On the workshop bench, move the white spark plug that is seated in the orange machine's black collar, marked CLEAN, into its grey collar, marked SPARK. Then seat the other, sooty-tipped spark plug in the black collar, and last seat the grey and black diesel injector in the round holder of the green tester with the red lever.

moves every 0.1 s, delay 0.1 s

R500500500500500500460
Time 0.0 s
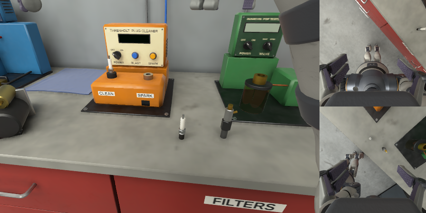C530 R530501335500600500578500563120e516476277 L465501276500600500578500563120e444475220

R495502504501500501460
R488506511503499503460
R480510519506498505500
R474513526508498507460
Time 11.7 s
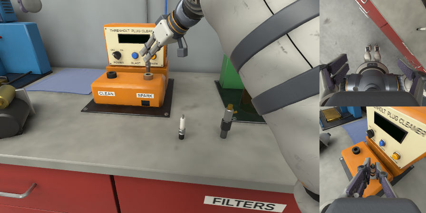C530 R490535401442564550565500576012e518490305 L465501276500600500578500563120e444475220

R499506500
R500506500e496503499
R500506500
R500506500
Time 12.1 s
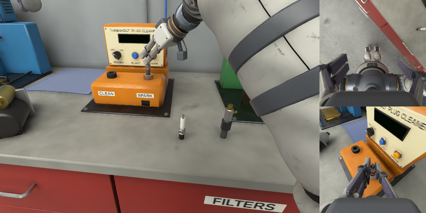C530 R490538401442565550566500576012e517491305 L465501276500600500578500563120e444475220

R500504500
R501506499
R500506500
R500506500
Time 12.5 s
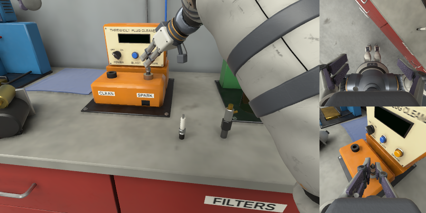C530 R490540401442564550565500576012e517491306 L465501276500600500578500563120e444475220

R500505500
R500505500
hold
hold
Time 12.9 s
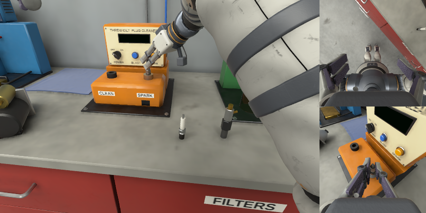C530 R490541401442564550566500576012e517491306 L465501276500600500578500563120e444475220

R500500501500500500500
R500500500
hold
hold
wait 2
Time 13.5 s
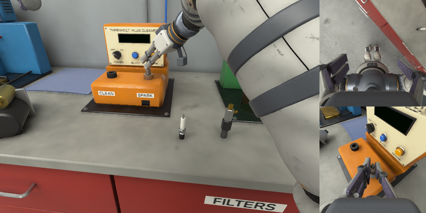C530 R490541401442564550566500576012e517491306 L465500276500600500578500563120e444475220

R500501500500500500529
hold
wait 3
R500499500
hold
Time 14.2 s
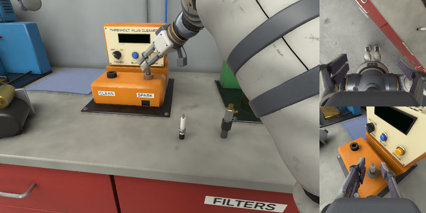C530 R490541401442564550566500576041e517491306 L465501276500600500578500563120e444475220

R503493497
R507485494
R512476488
R516472483499500499500
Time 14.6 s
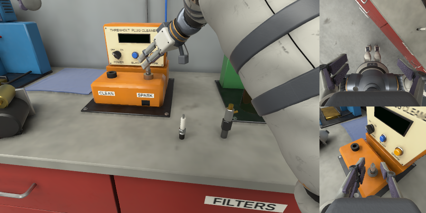C530 R492537399442564551566500575041e518488303 L465500276500600500578500563120e444475220

R520481474499499499500
R524498464499497500500e499484476
R524512457499496500500e488492477
R524517456499496500500e485496480
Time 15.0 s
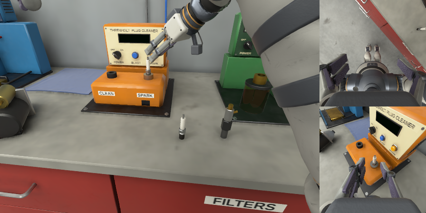C530 R501532387441564549564500577041e518481293 L465501276500600500578500563120e444475220

R523520456499496500500e487498484
R524518456499495500500e491497486
R524521454499495499500e491500490
R523521455499495499500e489504495
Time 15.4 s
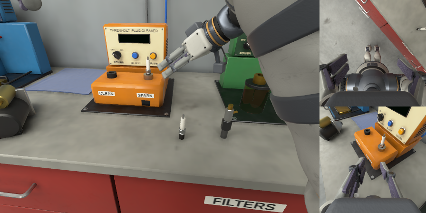C530 R511540369438564546560500580041e513480287 L465501276500600500578500563120e444475220

R523520456499495499500e491505500
R523520457498495500500e493506504
R521518460499496500500e495507508
R518517465499496499500e496508510
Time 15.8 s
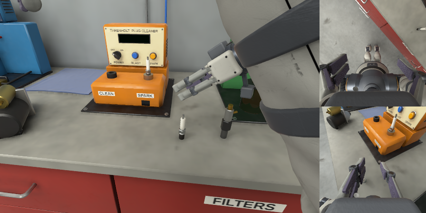C530 R521547350436564543555500583041e510482287 L465501276500600500578500563120e444475220

R514512473499497499500e502502507
R510510480498497500500e506499506
R507506487e506498504
R505505492
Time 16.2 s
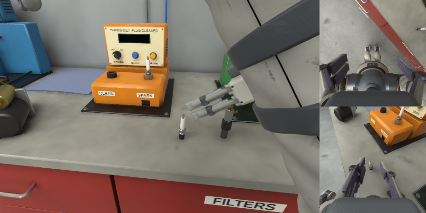C530 R526552340435564540552500585041e512482289 L465501276500600500578500563120e444475220

R502503496
R501501498
hold
hold
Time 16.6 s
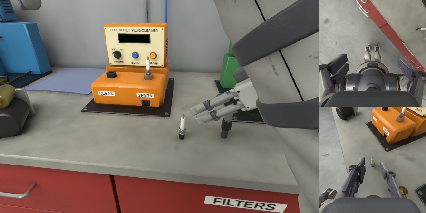C530 R527553338434564540552500585041e512482290 L465500276500600500578500563120e444475220

R492510506
R484519511
R479524513
R480523512
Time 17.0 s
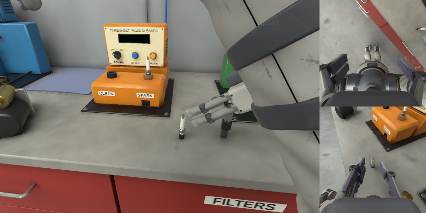C530 R523558341434565539552501586041e510486292 L465501276500600500578500563120e444475220

R484518509
R489512506e491510505
R495507503
hold
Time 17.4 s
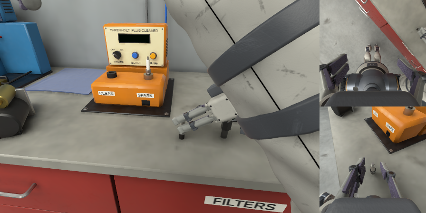C530 R517565345434565539552501586041e506490295 L465501276500600500578500563120e444475220

R500501500
hold
hold
hold
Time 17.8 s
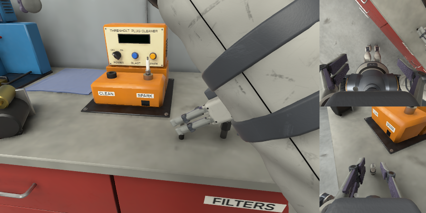C530 R517565345435565539552501586041e506490295 L465501276500600500578500563120e444475220

R500500500500500500460
hold
hold
hold
hold
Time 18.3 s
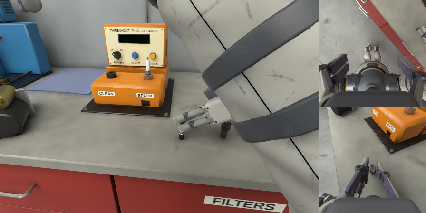C530 R517565345435565539552501586012e506490295 L465501276500600500578500563120e444475220

hold
R500494501
R500485501
R500478500
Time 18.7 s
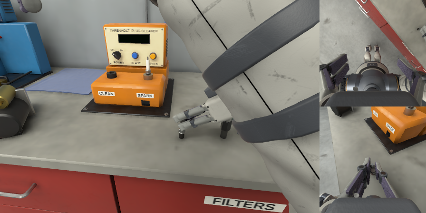C530 R517562345435565539552500586012e506489293 L465501276500600500578500563120e444475220

R500476499
R500481500
R500490501
hold
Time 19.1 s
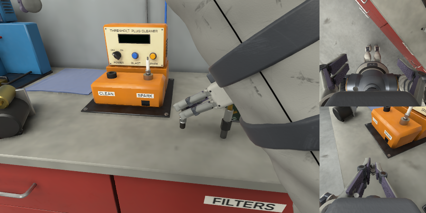C530 R517555345435565539552500586012e506486288 L465501276500600500578500563120e444475220

R500500500
hold
R496497504
R488492512500501500500e490505495
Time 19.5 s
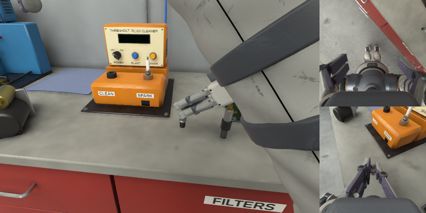C530 R516555346434564539552501585012e506486288 L465501276500600500578500563120e444475220

R480487520e486508493
R473484525500502500500
R469481529501503500500
R466478533501504500500e493501490
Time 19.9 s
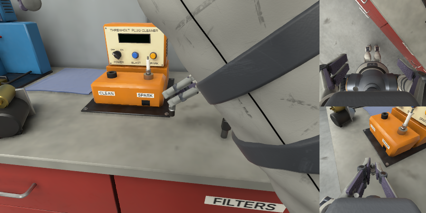C530 R506548355436565541554501584012e501488284 L465500276500600500578500563120e444475220

R465477534501503500500e498499495
R465478535501503501500
R464480535501504501500
R464482536501504501500
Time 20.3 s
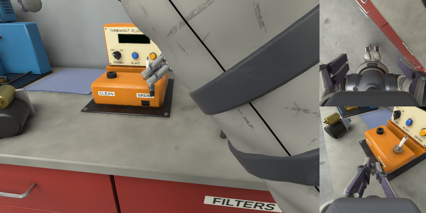C530 R491540369438566543557501582012e499490284 L465501276500600500578500563120e444475220

R463483537501504501500
R463487537501503501500e497514518
R462489537502504501500e496517520
R463491537502504501500e499518523
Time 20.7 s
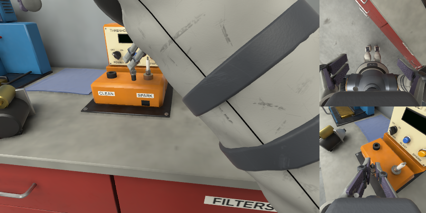C530 R476534384440566545561501579012e498495291 L465501276500600500578500563120e444475220

R463491537502504501500e504517527
R465493536501503501500e507522531
R468494534502503501500e511521532
R472499529e515524534
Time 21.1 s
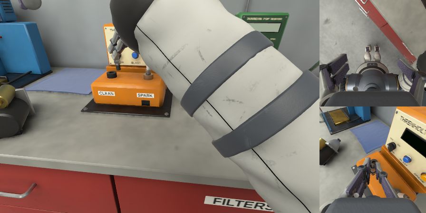C530 R461531398443567548564500577012e501503304 L465500276500600500578500563120e444475220

R480501521502502502500
R490507511
R496511505
R499507503
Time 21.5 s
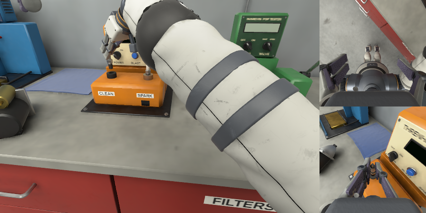C530 R455534404443565550566500575012e504510311 L465501276500600500578500563120e444475220

R500504501
hold
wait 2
R501501500
R501503499
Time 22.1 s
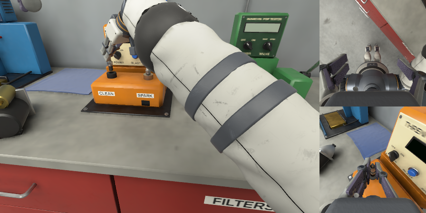C530 R455535404443565550566500575012e504510311 L465501276500600500578500563120e444475220

R501505498
R500505499
R500505499
R500506500
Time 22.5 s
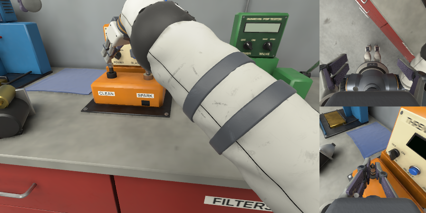C530 R455537404443565550566500575012e502510310 L465501276500600500578500563120e444475220

R500506500
R500506500
R500506500
R500506500
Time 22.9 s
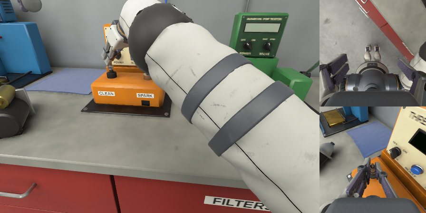C530 R455539404443565550566500575012e502510309 L465501276500600500578500563120e444475220

R500505500
R500505499
R500504499
hold
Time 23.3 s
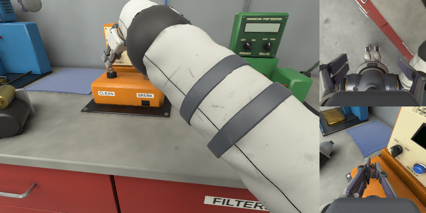C530 R455541404442564550566500575012e501510309 L465501276500600500578500563120e444475220

hold
R500500500500500500500
hold
hold
hold
